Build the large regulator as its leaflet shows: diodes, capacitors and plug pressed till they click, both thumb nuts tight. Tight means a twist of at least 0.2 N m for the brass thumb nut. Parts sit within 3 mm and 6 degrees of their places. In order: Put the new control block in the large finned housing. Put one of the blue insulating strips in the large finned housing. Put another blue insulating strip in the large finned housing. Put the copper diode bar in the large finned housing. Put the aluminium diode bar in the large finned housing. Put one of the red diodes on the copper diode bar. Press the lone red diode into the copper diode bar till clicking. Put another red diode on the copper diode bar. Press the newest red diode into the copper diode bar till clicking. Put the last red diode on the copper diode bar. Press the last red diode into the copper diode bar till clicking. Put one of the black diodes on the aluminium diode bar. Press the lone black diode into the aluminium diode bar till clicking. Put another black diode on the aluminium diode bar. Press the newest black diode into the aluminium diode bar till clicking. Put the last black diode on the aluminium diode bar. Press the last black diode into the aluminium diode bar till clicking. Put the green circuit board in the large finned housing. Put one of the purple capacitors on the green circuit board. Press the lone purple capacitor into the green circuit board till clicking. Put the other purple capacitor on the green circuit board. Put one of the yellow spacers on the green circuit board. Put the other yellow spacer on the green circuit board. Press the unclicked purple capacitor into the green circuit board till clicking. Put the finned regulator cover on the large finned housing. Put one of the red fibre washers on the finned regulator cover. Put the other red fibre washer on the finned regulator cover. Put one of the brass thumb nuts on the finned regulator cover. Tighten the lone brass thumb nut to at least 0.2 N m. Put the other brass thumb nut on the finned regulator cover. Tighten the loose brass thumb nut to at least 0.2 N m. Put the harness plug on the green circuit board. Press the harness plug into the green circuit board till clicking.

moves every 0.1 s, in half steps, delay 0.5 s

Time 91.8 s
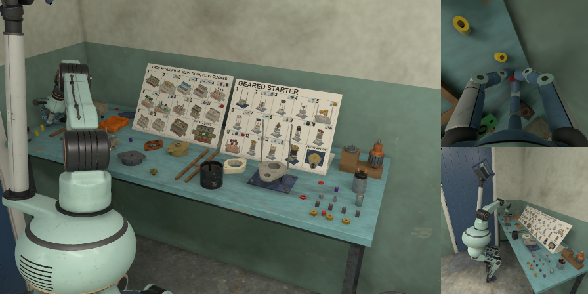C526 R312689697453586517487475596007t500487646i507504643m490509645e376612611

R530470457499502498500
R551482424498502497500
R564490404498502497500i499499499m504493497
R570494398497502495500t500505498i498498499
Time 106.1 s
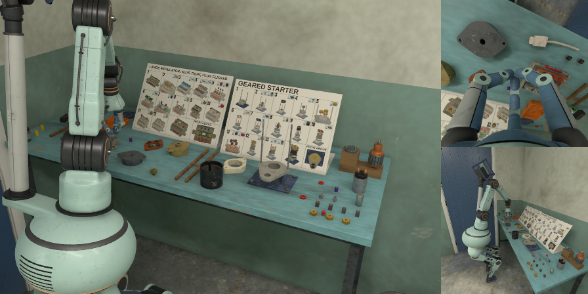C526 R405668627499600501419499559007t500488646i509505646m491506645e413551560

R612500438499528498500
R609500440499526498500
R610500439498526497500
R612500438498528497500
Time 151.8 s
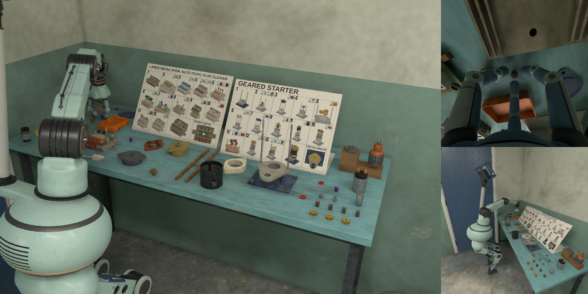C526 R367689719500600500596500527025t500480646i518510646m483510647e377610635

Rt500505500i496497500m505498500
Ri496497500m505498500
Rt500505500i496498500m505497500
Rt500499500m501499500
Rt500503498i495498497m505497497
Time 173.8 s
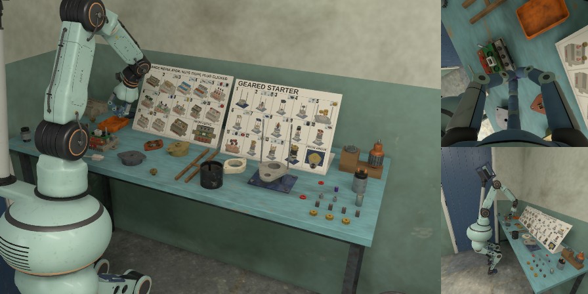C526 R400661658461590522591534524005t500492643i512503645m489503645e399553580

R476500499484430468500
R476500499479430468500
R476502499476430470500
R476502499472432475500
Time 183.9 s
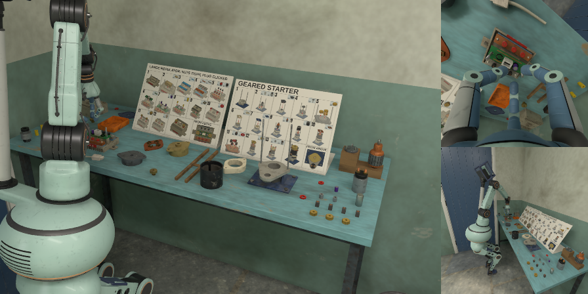C526 R376663648501600500409500542028t500479646i520510646m480510647e391553579

Rm501500500
hold
hold
hold
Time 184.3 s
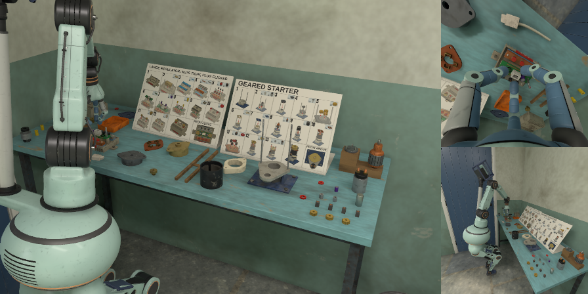C526 R381663640500600500409500542026t500480646i518510646m481510646e397553570

hold
R513482494502506499500
R531466485505516497500
R563472469510534494500
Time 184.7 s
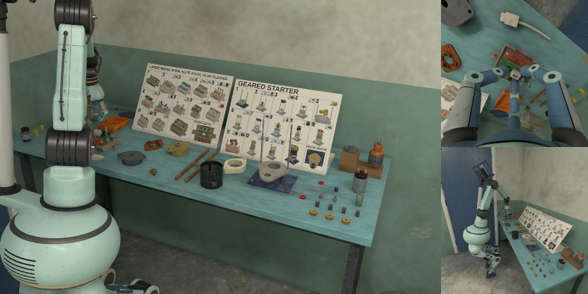C526 R381663641500600500409500542025t500480646i518510646m482510646e397553571

R591492453513550491500
R606500446518558491500
R609502444521560491500
R609502444520558494500
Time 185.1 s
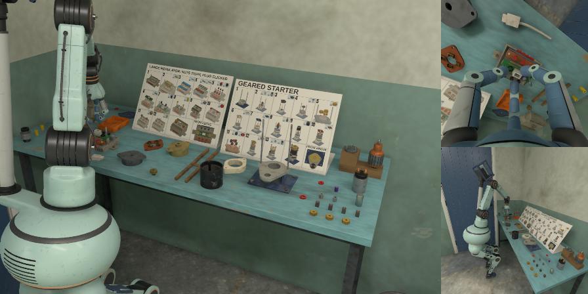C526 R383661640501600501411500545025t500480646i518510646m482510646e397553569

R610502446521558496500
R609502447524558497500
R610502446525558498500
R609502444526558500500
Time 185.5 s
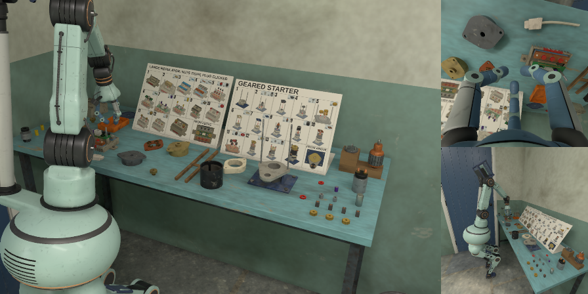C526 R403659631508599511434497575025t500480646i518510646m482510646e401548555

R610502446527558502500
R609504447528556503500
R606504446528552503500
R599502451525548503500
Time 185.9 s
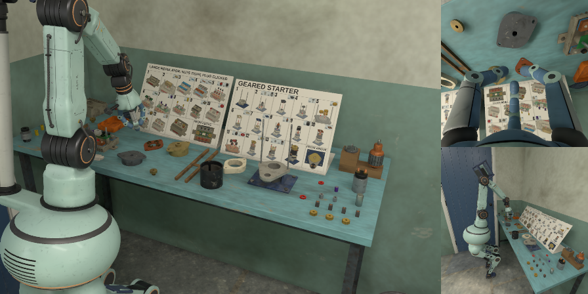C526 R427659620517596523471483594025t500480646i518510646m482510646e399546541

R588502456524542504500
R586504457525540505500
R588506456526540507500
R594504454529544508500
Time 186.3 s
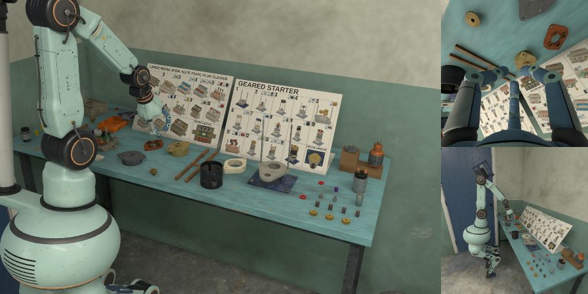C526 R451660609525591534512462592025t500480646i518510646m482510646e394545538

R604502450533546510500
R610502449536546512500
R611502448540548515500
R609504447540546515500
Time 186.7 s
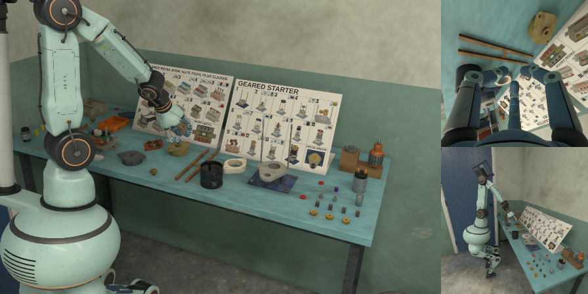C526 R470660600532585542541448575025t500480646i518510646m482510646e395546544

R609504447541544516500
R611506448542542518500
R612508452542540521500
R611512455545540521500
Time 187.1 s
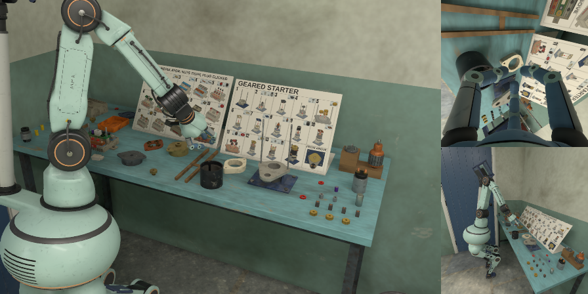C526 R490660591538578549564439547025t500480646i518510646m482510646e408548550

R610518460537532517500
R609520463526522512500
R610524468514512507500
R612528471
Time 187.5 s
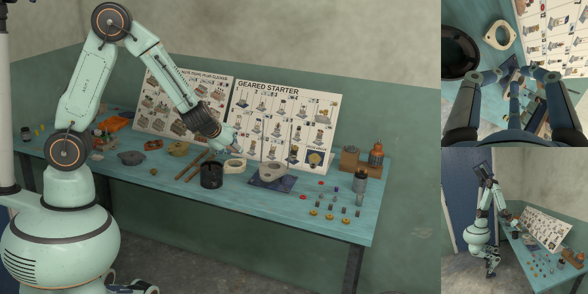C526 R514661580546568558581442504025t500480646i518510646m482510646e429554549

R614532477
R615536479
R614538481
R612538483
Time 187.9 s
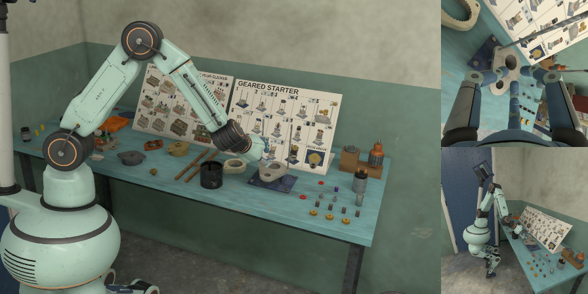C526 R542664570551558563586459469025t500480646i518510646m482510646e449564544

R615538483
R615540483
R592544488
R565546494
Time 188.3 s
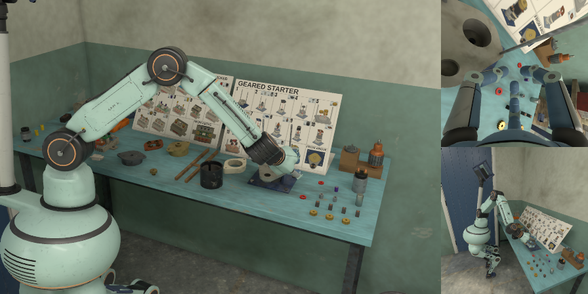C526 R567671564551558564586460468025t500480646i518510646m482510646e466580538

R535534499
hold
R503502505
hold
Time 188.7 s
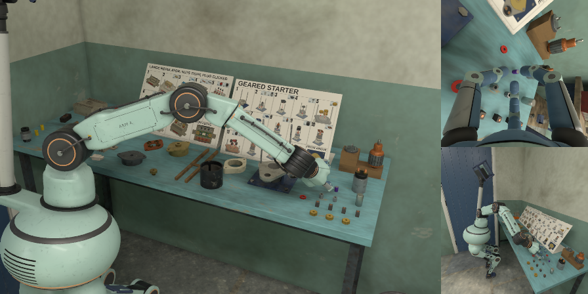C526 R592680560551558564586460468025t500480646i518510646m482510646e481604533

hold
hold
hold
hold
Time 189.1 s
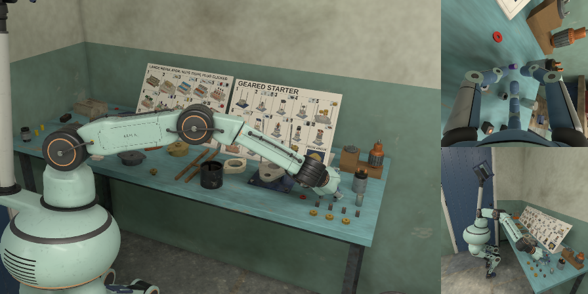C526 R598685560551558564586460468025t500480646i518510646m482510646e485619530

R501500502
hold
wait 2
R509506511
R518512521
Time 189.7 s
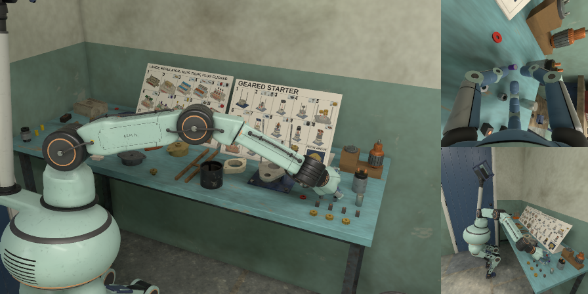C526 R598685560551558563585459468025t500480646i518510646m482510646e485619530

R522516526
R520514523
R511508514502500499500
hold
hold
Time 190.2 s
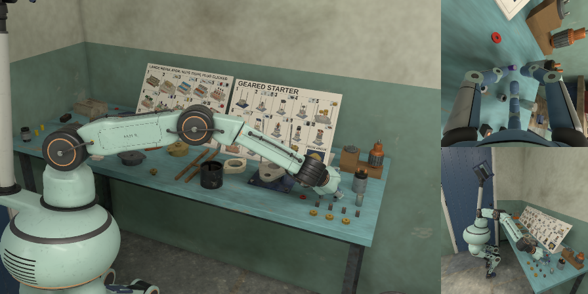C526 R599686561551558563585459468025t500480646i518510646m482510646e486621530

Rt500504500i496498500m504498500
hold
Ri496498500m504498500
Rt500504500i496498500m504498500
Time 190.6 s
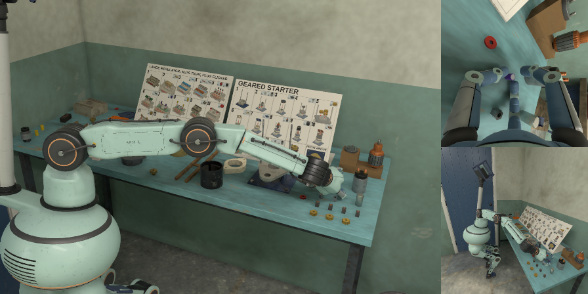C526 R603688566551558564586459468025t500480646i518510646m482510646e487630531

Ri496498500m504498500
Rt500504500
Rt500501499i497499498m503498498
Rt500504497i494497496m507495495
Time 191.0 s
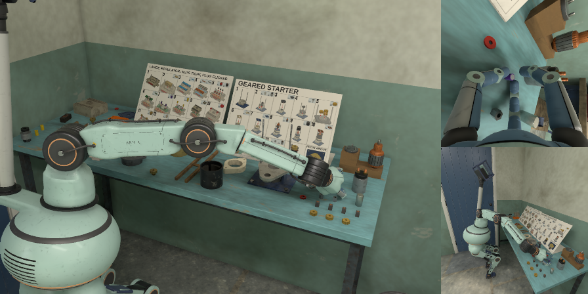C526 R603688566551557564585459468019t500482646i515509646m485509647e487630531

Rt500507496i491495494m510493493
Ri493496496m508493495
hold
Rt500507497i497498499m507492496
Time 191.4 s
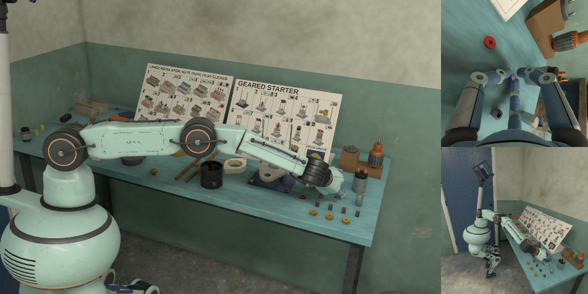C526 R603688566551557564585459468012t500485647i511506647m488508647e487630531

hold
R500498500
R496482500
R484464501m506491495
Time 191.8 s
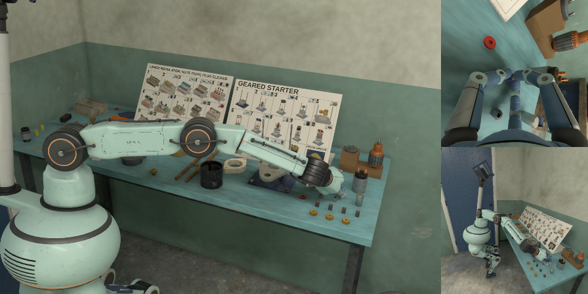C526 R603688566551557564585459468006t500486645i506504643m491508645e487630531

R450458504494494499500
R415462505487488499500
R390462506486486500500
R381462507486486500500
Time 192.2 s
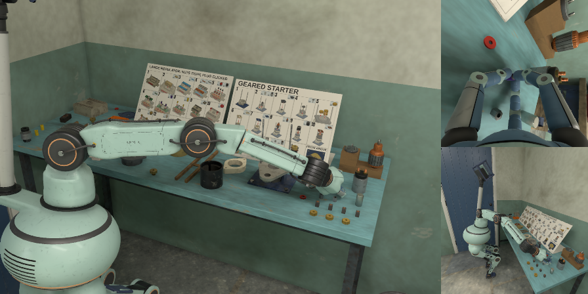C526 R603688566551557564585459468006t500486646i505503643m490507646e487630531

R378464507486486500500
R379466508487484501500m506490495
R381466510487484501500
R381468515487484501500
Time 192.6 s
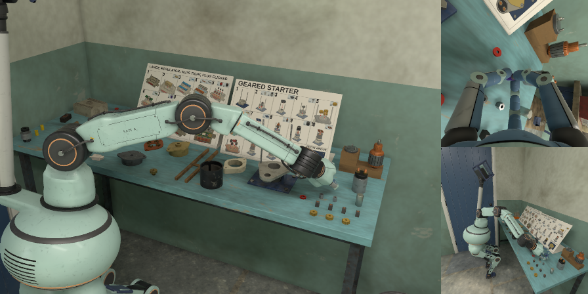C526 R593681566550559563586457473006t500486646i505503643m490507646e483609535

R383470521487482501500
R381472526487482501500
R387476532488478503500
R388478536487474506500
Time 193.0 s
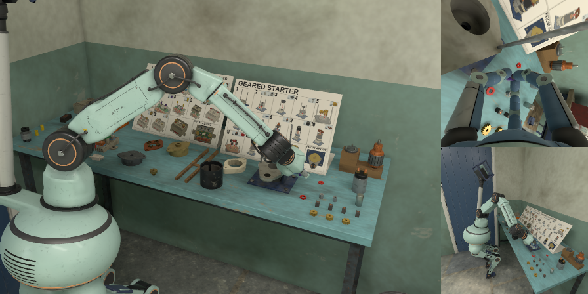C526 R567673567545564562587453485006t500486646i505503643m490507646e469583539

R389482545487470506500
R390484551487470506500i499498498m505490495
R392488557490468506500
R392490562490468506500
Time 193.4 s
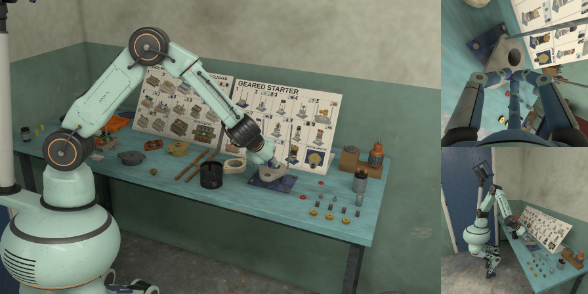C526 R541666570539570560587451499006t500486646i505503643m490506646e452566544

R395490563493468507500i499500500
R395490565493468507500
R396490564494468506500
R393490564497466507500
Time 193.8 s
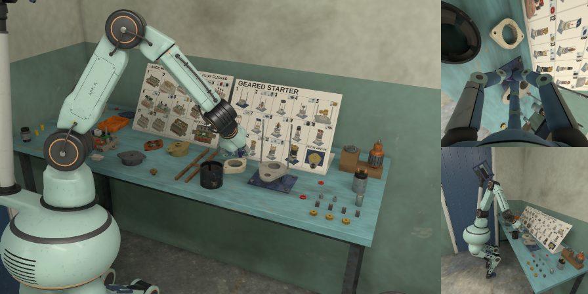C526 R516663579526576559587454521006t500486646i505503643m489506646e436557548

R392490565498466508500t500508496i501500500m507491495
R393490566500468507500
R396490564500468507500
R396490564502468506500
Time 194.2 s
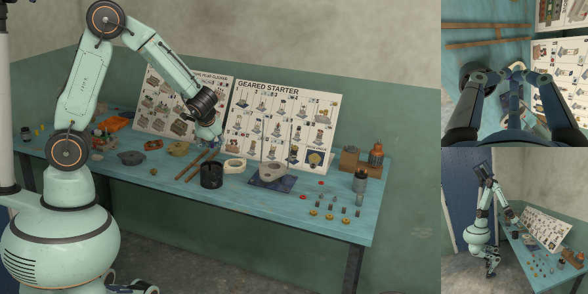C526 R496661590512580559582459540005t500486646i505502642m489506646e423552552

R395490565504468507500i497499499m508491495
R395490565504468507500
R395492565505468508500i499500500m507491495
R395492565507468507500
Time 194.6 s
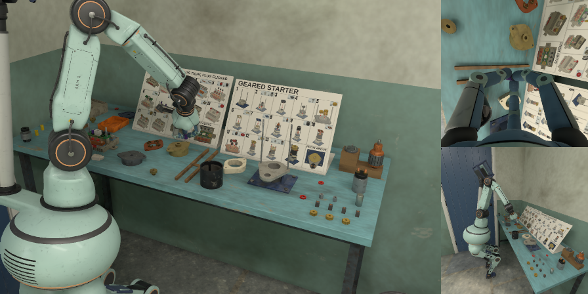C526 R472659604495582557572463559006t500486646i505502642m489506646e412549552

R395492565510468508500
R395490565510470508500
R396490564511470510500
R393494564513470509500
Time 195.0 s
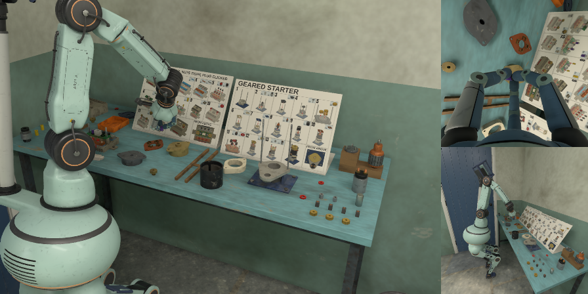C526 R445657619477581554556465575005t500486646i504502642m489506646e406548551

R397506559512470511500
R400522552511470517500
R404546543509468525500
R413566532507468529500i499499499
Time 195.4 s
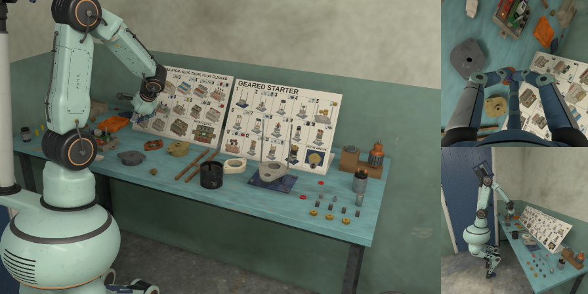C526 R422655632461577551539463584005t500486646i504502642m488506646e405548552

R444568520505478523500
R470560509503488512500
R488536503
hold
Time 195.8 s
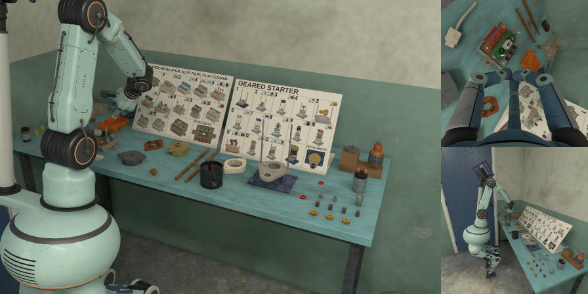C526 R402655642447570547525459588005t500486646i504502642m488506646e407551561

hold
hold
R503512501504500507500
R503522501507500515500
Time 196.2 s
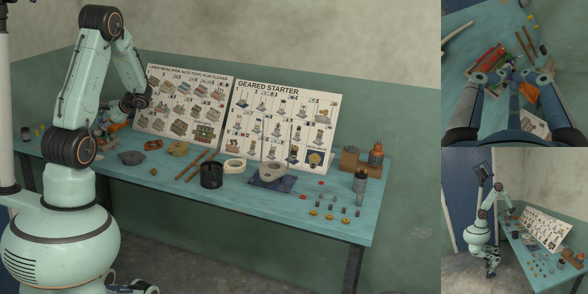C526 R385669648428558537514459590005t500486646i504502642m488506646e414561580

R504526502509500518500
R504524502508500516500i500498500m507492495
R501516502
R500510500502500503500
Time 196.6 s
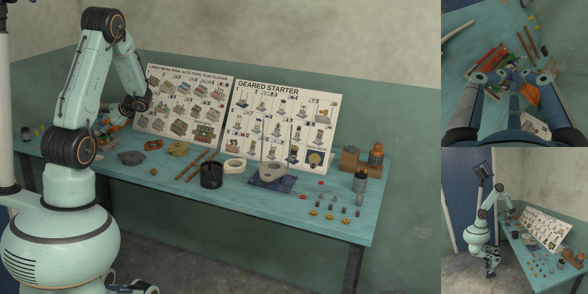C526 R385671648427557538514459590005t500486646i504502642m488506646e414562581

R499506498
R500506500
R502504499
R503502498
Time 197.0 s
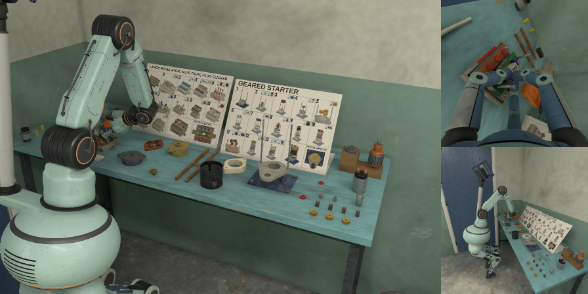C526 R385676648421546540519456588005t500486646i504502642m489506646e419568589

R505500497
R506500498499500498500
R502500499496500493500
R498500501492500488500
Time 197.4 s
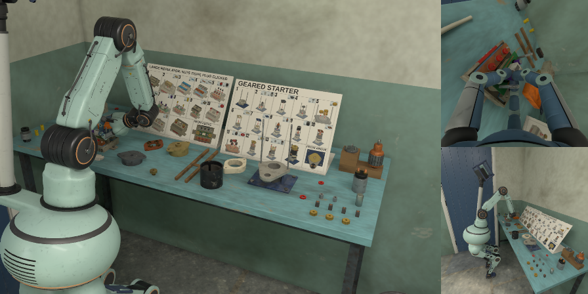C526 R385677648420545541519455587005t500486646i505501642m489506646e420570590

R496498500492500484500
R495498503492500484500
R497500502495500489500i499499498
R498502501
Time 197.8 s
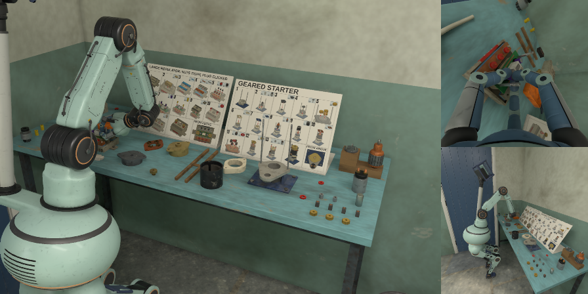C526 R386677648421546540519455587005t500486646i505501642m489506646e421570590

hold
hold
Rt500506498i499499500m505494497
Rt500502499m502498499
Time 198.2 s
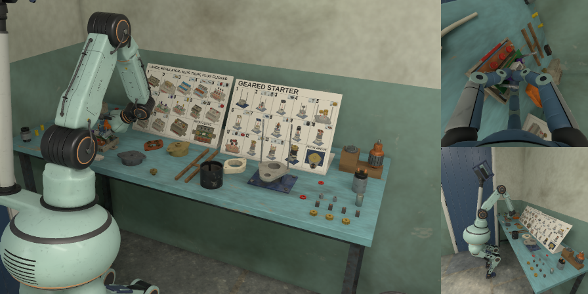C526 R385677648427557538514459590005t500486646i505501642m489506646e417566587

Rt500499500i501501500m499500500
Rt500497500i503502500m497501500
Rt500496500i504502500m496501500
hold
Rt500499500i503502501m497502500
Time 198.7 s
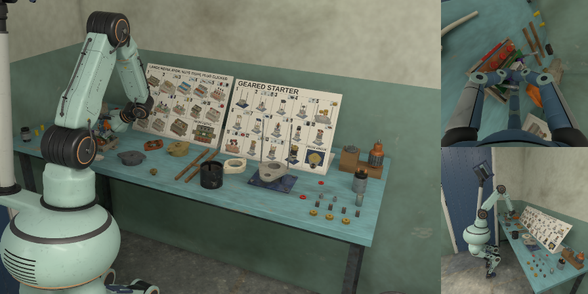C526 R385678648427557537514459590005t500486646i505501641m489506646e416566586

Rt500499500i505504503
Ri507505503m498501500
Ri506505503
Rt500499500i505503502
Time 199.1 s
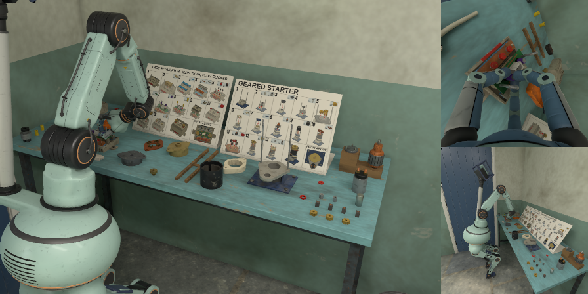C526 R385678648427557537514459590011t500483646i507503642m487508646e416566586

Rt500499501i503502502
hold
R500498500
R501486502496500493500
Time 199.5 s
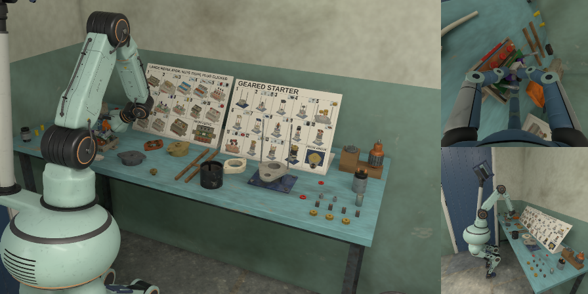C526 R385678648427557537514459590019t500481646i513507644m484509646e416566586

R498474501490500480500
R496472498479498459500m500501500
R496476498469496441500t500506500i496498500m504498500
R497478502469496437500
R497480507470498438500t500506500i496498500
